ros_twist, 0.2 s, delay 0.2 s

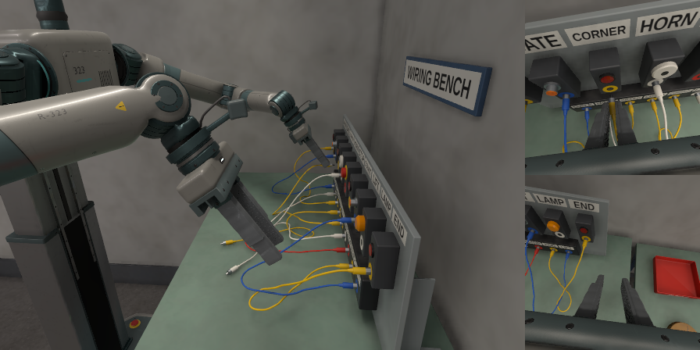R 622 -391 320, 57 1 -82, 2 -100 0, 34. L 743 288 204, 59 1 -81, 2 -100 0, 12. Base. Camera 667 -794 607, -13 91 -38, 99 12 -3

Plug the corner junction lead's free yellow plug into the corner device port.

right_twist: {linear: {x: 0.000, y: 0.000, z: 0.000}, angular: {x: 0.00, y: 0.00, z: 0.00}}
right_gripper: {position: 0.034}
left_twist: {linear: {x: 0.041, y: -0.002, z: -0.001}, angular: {x: 0.00, y: 0.00, z: 0.00}}
left_gripper: {position: 0.000}
cmd_vel: {linear: {x: 0.000, y: 0.000}, angular: {z: 0.00}}
